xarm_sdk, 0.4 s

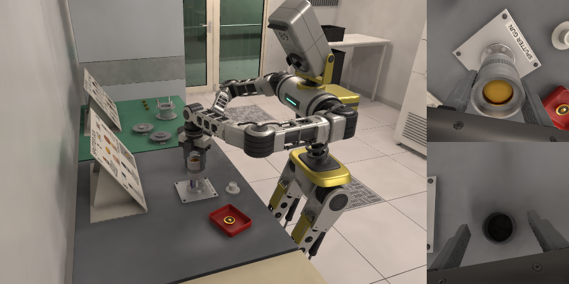R 467 -177 48, 54 12 -83, 22 -98 0, 81. L 487 13 120, 0 0 -100, -71 70 0, 58. Base. Camera 680 1051 740, -22 -87 -45, -97 24 0
right.set_servo_cartesian([466.8, -177.3, 48.3, 179.8, -33.7, 12.9])
right.set_gripper_position(627)
left.set_servo_cartesian([487.3, 12.5, 120.1, -180.0, 0.1, -134.6])
left.set_gripper_position(445)
base.move(0.0, 0.0, 0.0)

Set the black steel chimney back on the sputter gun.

right.set_servo_cartesian([467.1, -177.4, 29.1, 179.8, -33.8, 12.9])
left.set_servo_cartesian([487.2, 12.6, 120.1, -180.0, 0.1, -164.4])
left.set_gripper_position(367)
base.move(-0.2, 0.0, 0.0)
